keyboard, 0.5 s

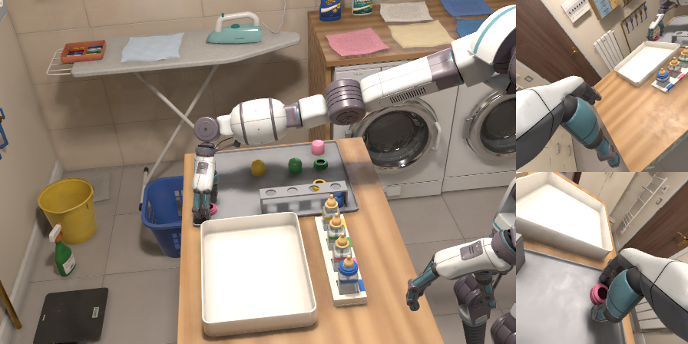R -238 1241 1475, 0 100 1, -28 1 -96, 60, tips 21 18 153, 30 98 154, 6 98 154. L 323 917 771, 0 100 -1, 99 0 -13, 119, tips 21 14 152, 30 -130 154, 6 -130 154. Base. Camera 1268, -4 60 80, 100 6 0

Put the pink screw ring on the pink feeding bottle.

R> f1 x24 thumb 1 14 0 index 0 -13 0 middle 0 -13 0
